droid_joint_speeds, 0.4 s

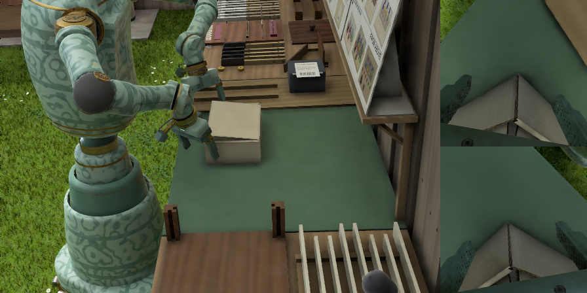R joints 93 74 -118 131 76 -55 28, 369 -264 851, 22 26 -94, -79 62 -1, 100. L joints 84 18 -106 117 74 -79 76, 378 -21 850, 22 -26 -94, 80 60 3, 100. Torso joints 315. Base. Camera 556 -1766 1759, -8 86 -51, 100 5 -7

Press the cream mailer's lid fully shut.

[0.00, -0.39, -0.05, 0.14, -0.29, -0.53, 1.49, 0.09, 0.05, -0.44, -0.05, -0.26, 0.29, -0.46, 0.94, 0.09, -0.003, 0.000, 0.000, 0.000]
